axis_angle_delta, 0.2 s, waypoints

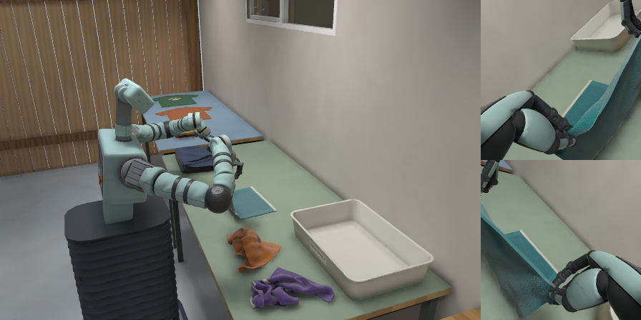R 459 -135 224, -10 18 -98, 97 24 -6, 0, tips 15 37 103, 18 50 104, 3 37 105. L 462 97 223, -10 -17 -98, -96 27 5, 1, tips 13 -30 105, 18 -42 105, 3 -44 105. Base. Camera -77 -1568 939, 34 86 -38, 93 -38 -3

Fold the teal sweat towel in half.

right position: -0.1 0.0 -0.2; rotation: -0.05 0.92 0.38 0.2; thumb: 0.1 2.4 -1.4; index: -0.1 -1.3 -0.6; middle: 0.2 -1.0 -0.6
left position: -0.2 0.0 -0.1; rotation: -0.12 0.78 -0.61 0.3; gripper: 0.0; thumb: 0.4 -3.4 -1.8; index: -0.4 2.3 -1.3; middle: 0.1 0.9 -0.5
base: 0.0 0.0 0.0
